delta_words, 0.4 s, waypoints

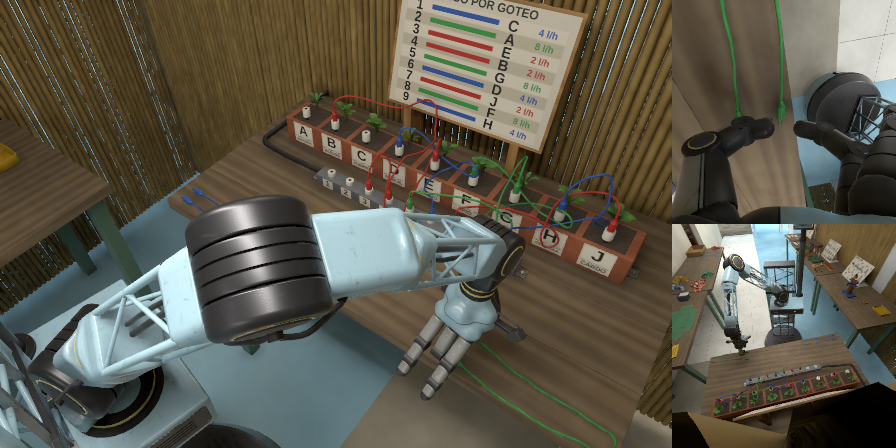R 180 899 519, -8 99 -7, -76 -11 -64, 23, tips 0 -24 158, 30 125 157, 0 22 160, -30 125 157. Base. Camera 953, -5 72 69, 100 6 0

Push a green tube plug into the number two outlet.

R down 25 close 1t500500500i500500501m500500500r500500500 B500500500
